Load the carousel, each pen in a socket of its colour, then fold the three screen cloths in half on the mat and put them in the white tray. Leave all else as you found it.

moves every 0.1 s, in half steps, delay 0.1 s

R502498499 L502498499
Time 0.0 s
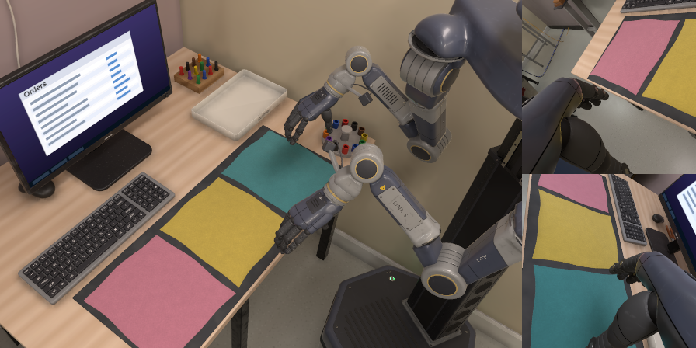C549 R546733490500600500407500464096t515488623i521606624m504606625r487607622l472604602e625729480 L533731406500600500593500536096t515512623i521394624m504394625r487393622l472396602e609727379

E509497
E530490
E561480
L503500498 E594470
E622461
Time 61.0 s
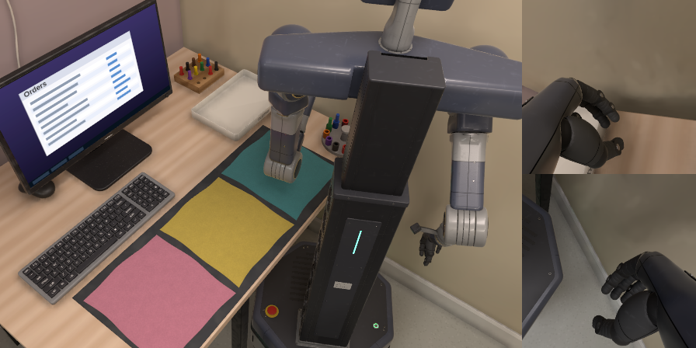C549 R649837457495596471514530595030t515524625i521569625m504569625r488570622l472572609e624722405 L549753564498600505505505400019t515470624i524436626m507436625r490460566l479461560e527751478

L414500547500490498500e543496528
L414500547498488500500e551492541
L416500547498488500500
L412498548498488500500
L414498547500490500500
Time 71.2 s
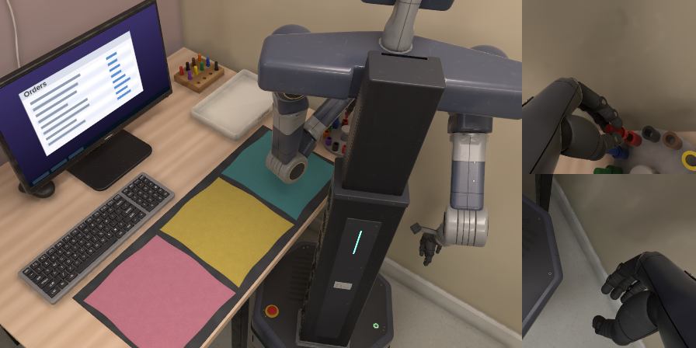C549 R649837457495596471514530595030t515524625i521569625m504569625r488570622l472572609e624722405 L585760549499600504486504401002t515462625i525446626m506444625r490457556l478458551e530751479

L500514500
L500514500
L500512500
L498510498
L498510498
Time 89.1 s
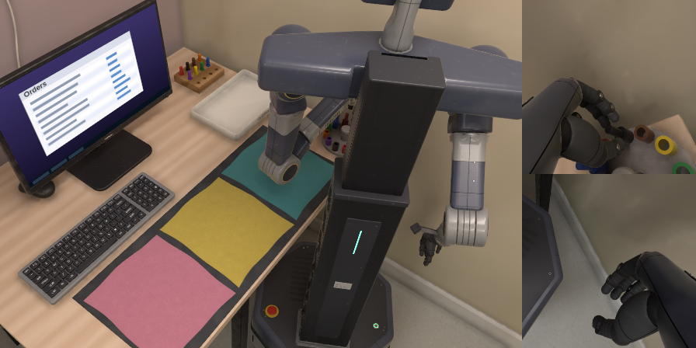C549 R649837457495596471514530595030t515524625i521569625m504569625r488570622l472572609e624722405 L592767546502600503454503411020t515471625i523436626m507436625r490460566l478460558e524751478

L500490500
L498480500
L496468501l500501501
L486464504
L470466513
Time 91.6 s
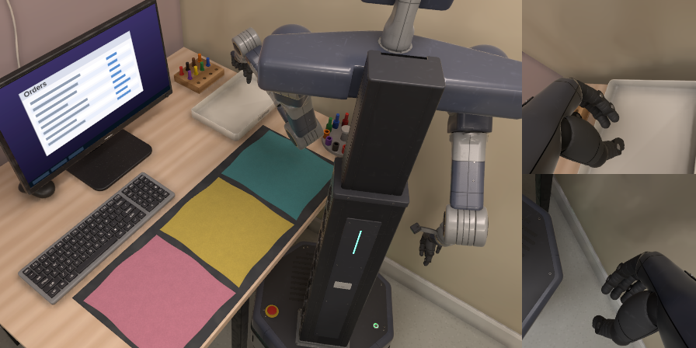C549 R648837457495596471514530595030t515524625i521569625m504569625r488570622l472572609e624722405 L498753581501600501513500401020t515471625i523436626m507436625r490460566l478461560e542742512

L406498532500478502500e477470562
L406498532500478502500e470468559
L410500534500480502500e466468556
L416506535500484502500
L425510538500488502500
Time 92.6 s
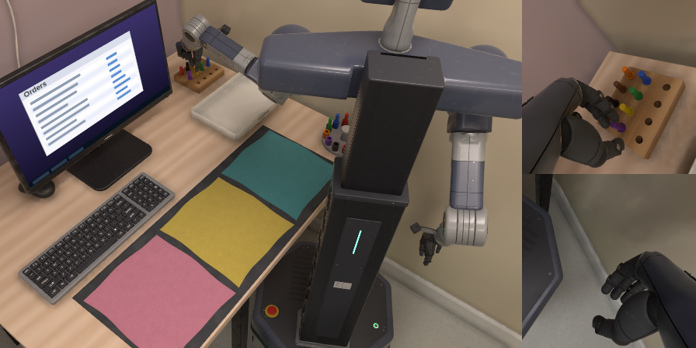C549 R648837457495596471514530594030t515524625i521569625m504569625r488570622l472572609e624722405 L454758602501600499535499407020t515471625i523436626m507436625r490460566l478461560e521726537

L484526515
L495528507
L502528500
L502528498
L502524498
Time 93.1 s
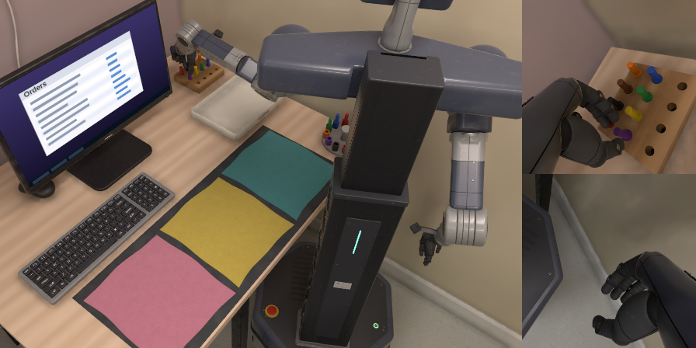C549 R648837457495596471514530594030t515524625i521569625m504569625r488570622l472572609e624722405 L451766605500600500535500407020t515471625i523436626m507436625r490460566l478461560e519726536

L502516498
L502506498
hold
hold
Lt500494500i500506500m500505500
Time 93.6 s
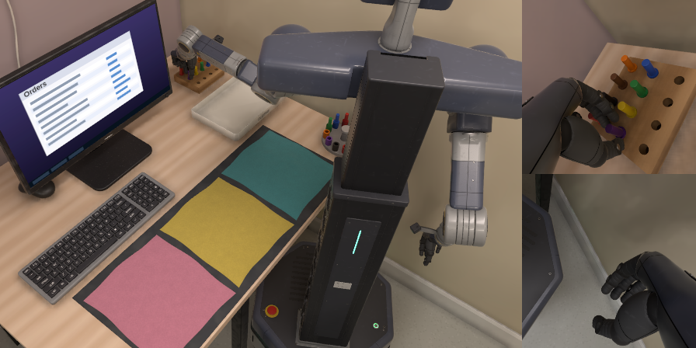C549 R648837457495596471514530594030t515524625i521569625m504569625r488570622l472572609e624722405 L451769605500600500535500407020t515471625i523436626m507436625r490460566l478461560e519727535

Lt500493500
Li500507500m500506500
Lt500493499i500507499m500506499
Lt500494500i500507500m500506500
Lt500498499i500504499m500501499
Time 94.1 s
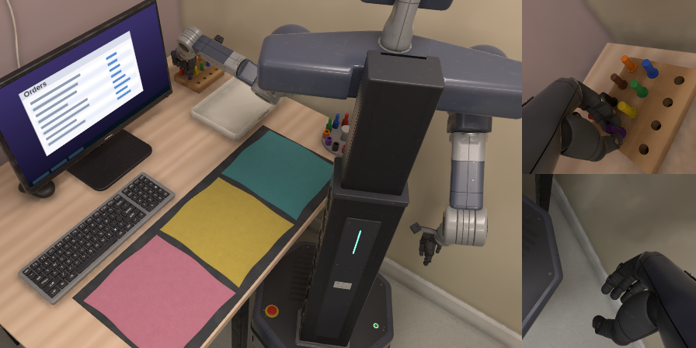C549 R648837457495596471514530594030t515524625i521569625m504569625r488570622l472572609e624722405 L451769605500600500535500407006t515464625i524444626m507443626r490460566l478461560e519727535

Lt500494498m499502499r500500499l501500499
Lt501489496i499503498m499504498r500500497l501500497
Lt501486495i499504498m499505498
Li499505498m500506497r500500497l501500497
Li498507498m500507497r500500497l501500497
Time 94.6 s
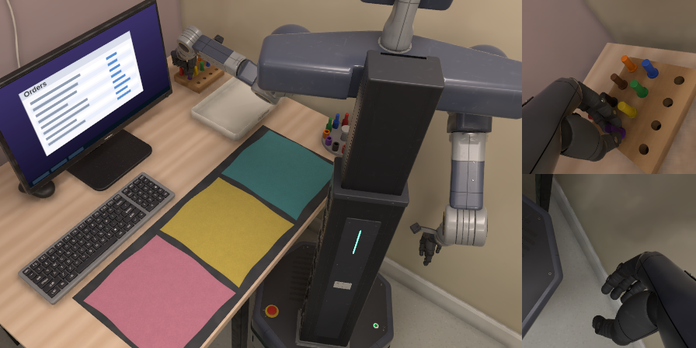C549 R648837457495596471514530594030t515524625i521569625m504569625r488570622l472572609e624722405 L451769605500600500535500407003t515462624i524444626m506443626r490460563l479461557e519727535

hold
Lr500500497l500500498
Lr500500497l500500498
hold
Lr500499497l500499498
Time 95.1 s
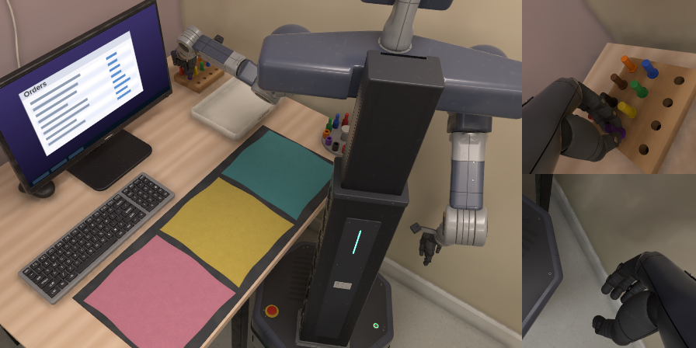C549 R648837457495596471514530594030t515524625i521569625m504569625r488570622l472572609e624722405 L451769605500600500535500407003t515462624i523445626m506443625r490460559l479461553e519727535

L501498496
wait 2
Lr500499499l500499499
hold
L500494498
L500490498r499498499l500499500
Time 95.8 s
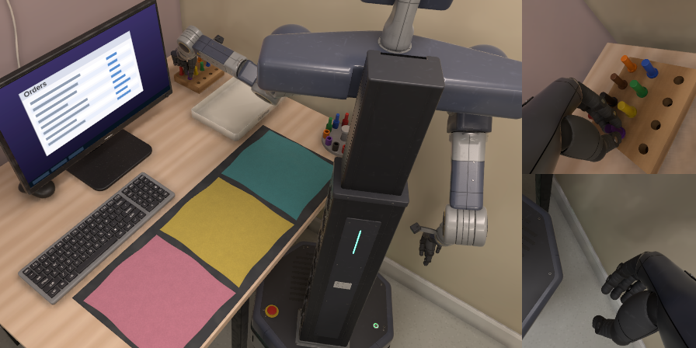C549 R648837457495596471514530594030t515524625i521569625m504569625r488570622l472572609e624722405 L451769605500600500535500407003t515462624i523445626m506443625r490459557l478459551e519727535

L502484498e505492507
L502478498
L502468498
L502458498
L502450498
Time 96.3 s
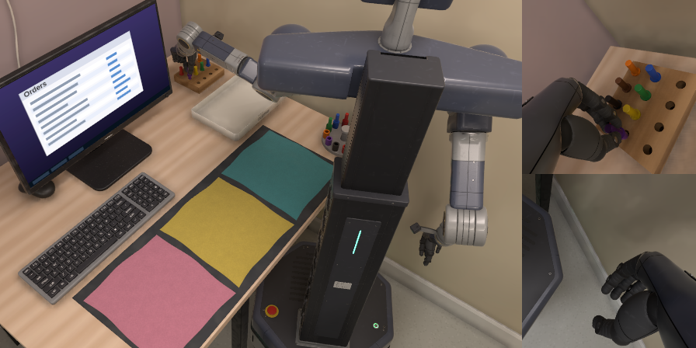C549 R648837457495596471514530594030t515524625i521569625m504569625r488570622l472572609e624722405 L451763605500600500536500407003t515462624i523445626m506444625r490457556l478458551e520725537

L505446495
L518448487
L536458472
L552470458
L563480450
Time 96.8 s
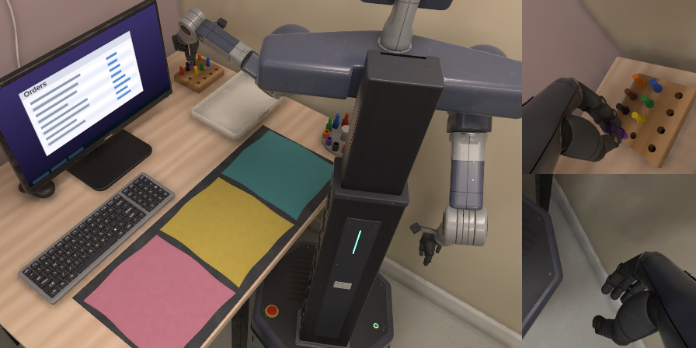C549 R648837457495596471514530594030t515524625i521569625m504569625r488570622l472572609e624722405 L455752602500600500536500407003t515462624i523445626m506444625r490457556l478458551e523725537

L571486447e553532466
L575490444500502498500e553532460
L578494444500504500500e547534450
L582498443500508500500
L585500445500510498500
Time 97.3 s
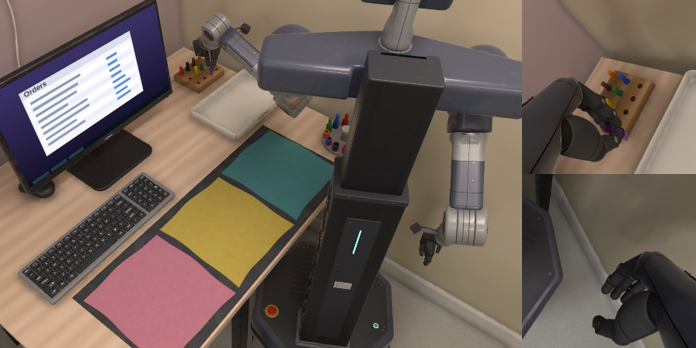C549 R648837457495596471514530594030t515524625i521569625m504569625r488570622l472572609e624722405 L475748588499600501534501406003t515462624i523445626m506444625r490457556l478458551e537734526

L587502444500510498500
L587502444500510500500
L587502444500512500500
L589502444500512498500t501489497i499507497
L589504444500510498500e479528398
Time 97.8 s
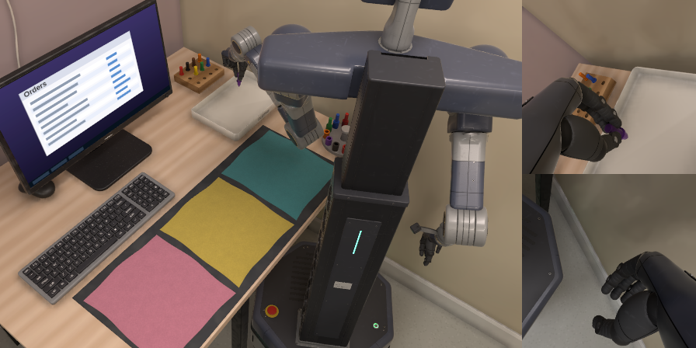C549 R649837457495596471514530594030t515524625i521569625m504569625r488570622l472572609e624722405 L501748572499600502524502403003t515462624i523445626m506444625r490457556l478458551e542747497

L587504446500510500500e454524396
L587502446500512500500e420518401
L587502444500512498500e396506415
L589504444500510498500
L589504446500510498500
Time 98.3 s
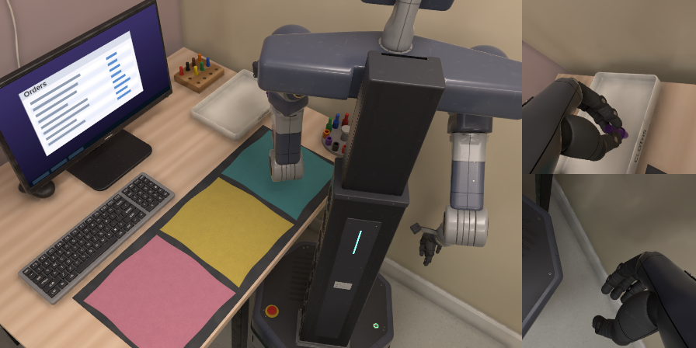C549 R648837457495596471514530595030t515524625i521569625m504569625r488570622l472572609e624722405 L525748557498600503514503401003t515463625i524446625m506444625r490457556l478458551e520750472

L589504446500510498500
L587504446500510500500
L587504446500512500500
L583502447498510500500
L575502450498506500500
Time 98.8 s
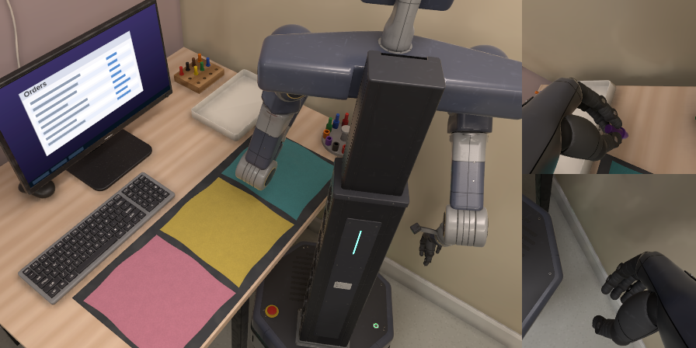C549 R648837457495596471514530595030t515524625i521569625m504569625r488570622l472572609e624722405 L549749542499600504504504400003t515463625i524446625m506444625r490457556l478458551e508749472

L566504456500504498500
L558504457t502488496
L551504460
L544508467
L531516477
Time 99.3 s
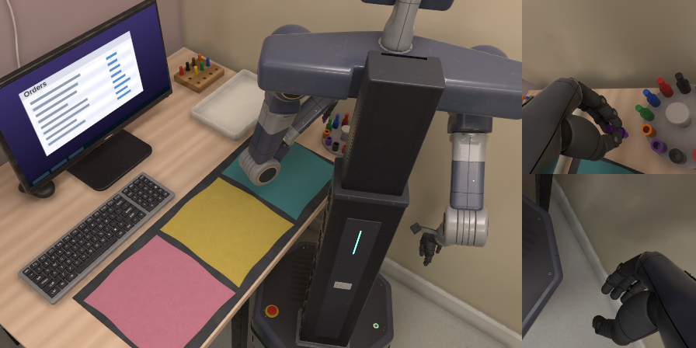C549 R648837457495596471514530595030t515524625i521569625m504569625r488570622l472572609e624722405 L564750531499600504502504400003t515462625i524446625m506444625r490457556l478458551e511750476

L518526485
L507530493498502500500
L500532498
L498528500
L500518500
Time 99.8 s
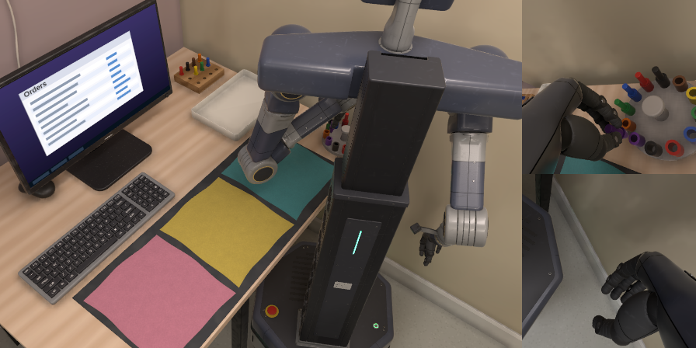C549 R649837457495596471514530595030t515524625i521569625m504569625r488570622l472572609e624722405 L569757528499600504501504400003t516462625i524446625m506444625r490457556l478458551e508749477

L500510500
hold
hold
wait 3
L500500502
hold
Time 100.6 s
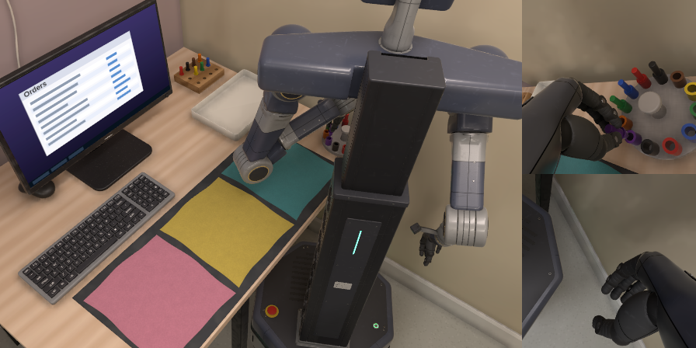C549 R649837457495596471514530595030t515524625i521569625m504569625r488570622l472572609e624722405 L569760528499600503501503400003t516462625i524446625m506444625r490457556l478458551e506748477

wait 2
L498502500
L498504500500500502500
L500510500501500504500
L500512500501500506500
L500512500e497500509
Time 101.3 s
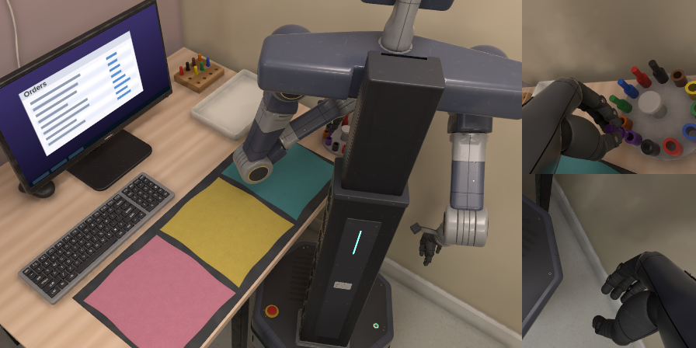C549 R648837457495596471514530595030t515524625i521569625m504569625r488570622l472572609e624722405 L569761528498600504501504400003t516462625i524446625m506444625r490457556l478458551e506748477

L500512500e493498507
L498512500
L498512500
L500512500
L500512500
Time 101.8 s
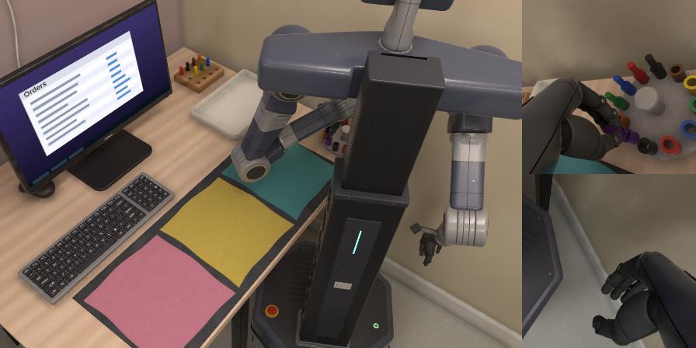C549 R648837457495596471514530595030t515524625i521569625m504569625r488570622l472572609e624722405 L569765528496600504501504400003t516462625i524446625m506444625r490457556l478458551e504748477

L500510500
L500510500
L498508500
L498504498
L500502498
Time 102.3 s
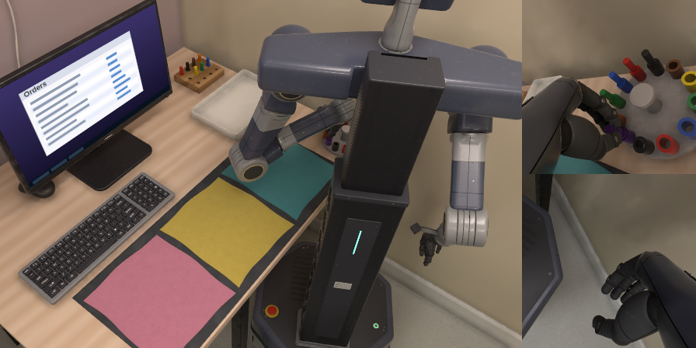C549 R649837457495596471514530595030t515524625i521569625m504569625r488570622l472572609e624722405 L569767528496600504501504400003t516462625i524446625m506444625r490457556l478458551e502747477

L500500500
hold
hold
Lt501491497i498505498m500505497
Lt500497499i499502499m500502499
Lt500501500i500499500m500499500
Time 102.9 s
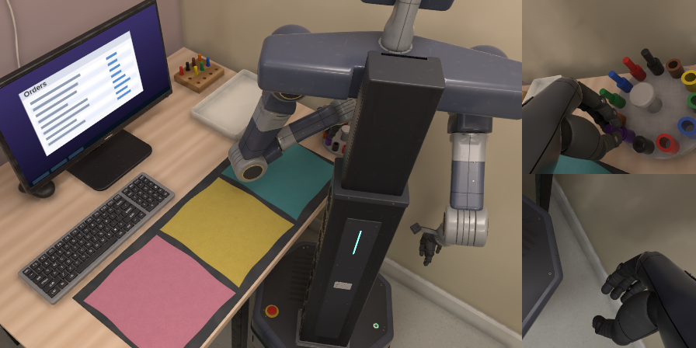C549 R649837457495596471514530595030t515524625i521569625m504569625r488570622l472572609e624722405 L569767528496600504501504400003t515463625i524445625m507444625r490457556l478458551e502747477

Lt500502500i500498500m500498500
Lt500503500i500497500m500496500
Lt500504500i500496500m500496500
Lt500506500i500492500m500493500r500502504l501502502
Lt500504500i500494500m500496500r500501503l500501503
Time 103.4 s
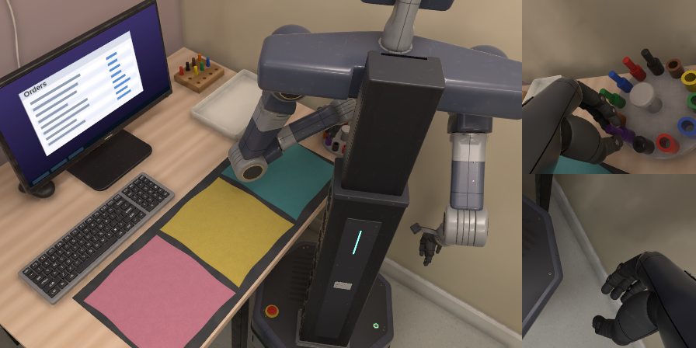C549 R649837457495596471514530595030t515524625i521569625m504569625r488570622l472572609e624722405 L569767528496600504501504400014t515468625i524440625m507438625r490458557l478459552e502747477

Lr500502507l501502506
hold
Lr500500504l500500503
Lr500500502l500500502
Lr500500502l500500502
hold
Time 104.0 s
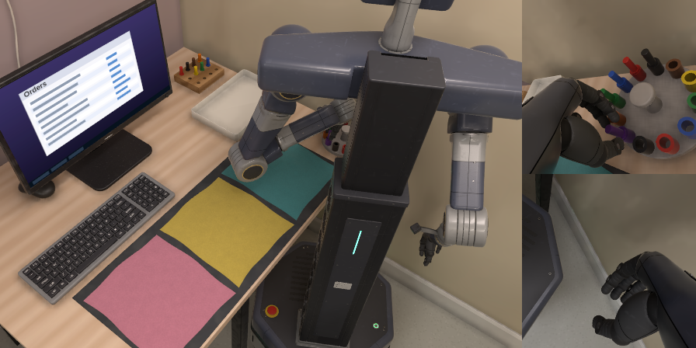C549 R649837457495596471514530595030t515524625i521569625m504569625r488570622l472572609e624722405 L569767528496600504501504400019t515470625i524436625m507436625r490459565l478461559e502747477

Lr500500502
hold
L500494500
L500486500
L498474500
L494466503
L482464515
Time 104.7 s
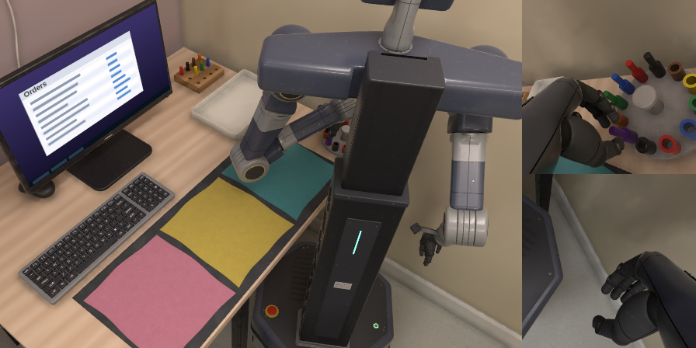C549 R649837457495596471514530595030t515524625i521569625m504569625r488570622l472572609e624722405 L569763528496600504501504400019t515470625i524436625m507436625r490459566l478461559e505748477

L468466527
L453470537
L440474547
L433478553500498500500
L431482553
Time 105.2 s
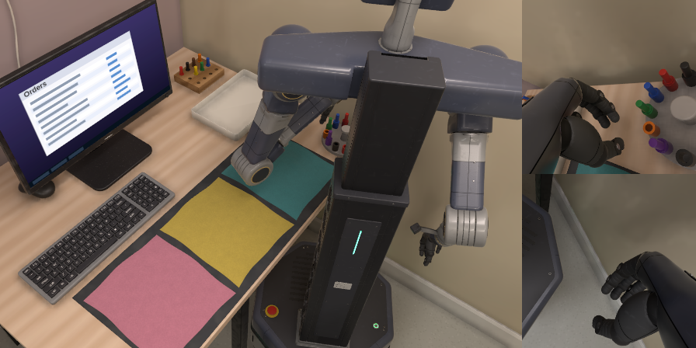C549 R648837457495596471514530595030t515524625i521569625m504569625r488570622l472572609e624722405 L557755538496600503501504400019t515470625i524436625m507436625r490459566l478461559e506748473

L427488555500496500500e510500484
L422494558500492500500
L420498559500490500500
L418498557500490498500
L420500557500492498500
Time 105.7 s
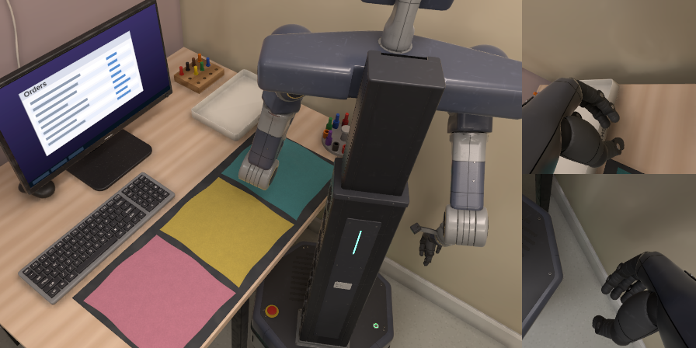C549 R648837457495596471514530595030t515524625i521569625m504569625r488570622l472572609e624722405 L536753554496600502508502400019t515470625i524436625m507436625r490459566l478461559e515750471

L420500559502492500500
L418498559502490500500
L418500559500490500500
L420500559500490500500
L418498559500490500500e565468610
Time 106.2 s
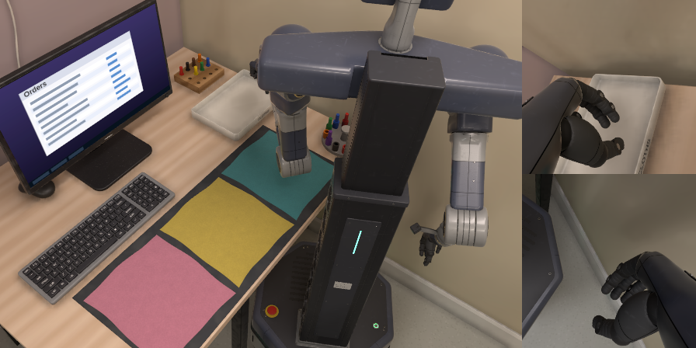C549 R649837457495596471514530595030t515524625i521569625m504569625r488570622l472572609e624722405 L514753570499600501516502401019t515470625i524436625m507436625r490459566l478461559e542748490

L418498559500492502500e537464610
L418498559500492502500
L420498557500490500500
L420498557500490500500
L420500557498490500500
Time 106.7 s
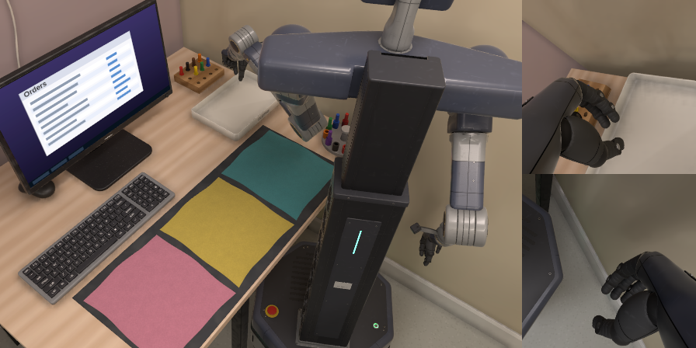C549 R649837457495596471514530594030t515524625i521569625m504569625r488570622l472572609e624722405 L493753584500600501524501403019t515470625i524436625m507436625r490459566l478461559e546740514

L420500557498492502500
L425502554500494502500
L431508551502494502500e459464551
L436512548
L440516545500498502500
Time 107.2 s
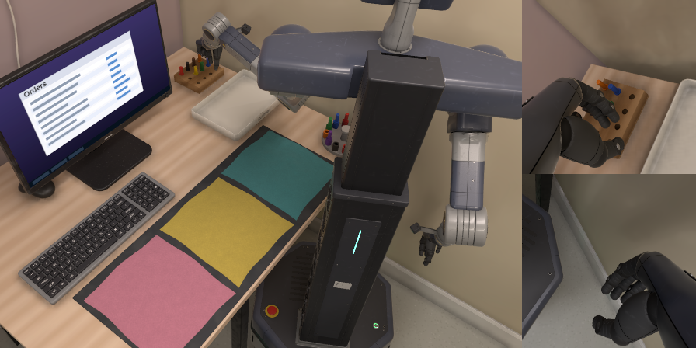C549 R648837457495596471514530594030t515524625i521569625m504569625r488570622l472572609e624722405 L470754601501600500531500405019t515470625i524436625m507436625r490459566l478461559e533728534

L443518541
L451520538
L464522530
L476526518
L491528507
